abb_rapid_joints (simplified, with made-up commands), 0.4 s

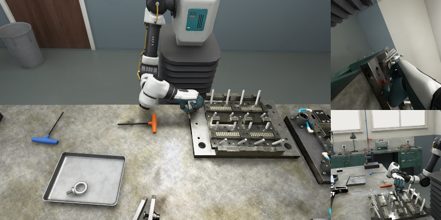R joints 23 7 97 -108 93 85, 454 -17 30, 36 47 -80, -30 87 38, 1, tips 18 34 106, 19 57 108, 7 44 69, -10 41 61, -21 40 55. Torso joints 272. Camera 1022 -208 686, -66 6 -75, 5 100 5
MoveAbsJ [23.0,7.4,97.0,-107.5,93.3,85.2], v10, fine, tool0;
g_MoveTo 1.2;
Set_thumb [18.2,34.2,105.6];
Set_index [18.9,57.3,107.7];
Set_middle [6.5,43.5,68.5];
Set_ring [-9.7,41.1,60.7];
Set_little [-21.4,40.3,55.3];
Set_torso [272.5];

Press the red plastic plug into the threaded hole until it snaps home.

MoveAbsJ [22.9,7.5,96.7,-107.5,93.2,84.9], v10, fine, tool0;
g_MoveTo 0.0;
Set_thumb [17.6,34.8,105.6];
Set_index [19.3,54.6,106.2];
Set_middle [6.4,43.5,68.8];
Set_ring [-9.7,41.1,60.5];
Set_little [-21.1,40.3,55.4];
